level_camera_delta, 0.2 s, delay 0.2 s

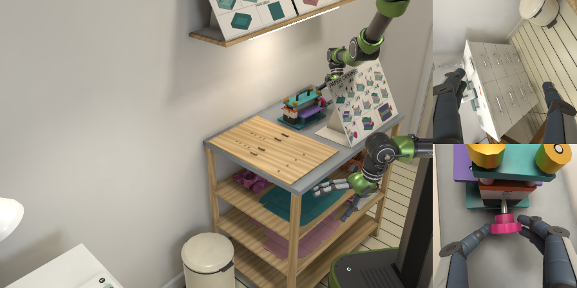R 481 946 1901, -51 85 -13, -61 -25 75, 43, tips 0 -30 145, 12 29 146, -12 31 147. L 309 858 999, -76 65 -2, 65 76 1, 126, tips 0 75 145, 12 -74 147, -12 -74 147. Base. Camera 996, -3 52 85, 100 6 0

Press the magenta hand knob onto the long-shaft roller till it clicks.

R493500494500500500484t500522493i500481494m500478495 L500500500500500500500i500500500m500500500 B500500500
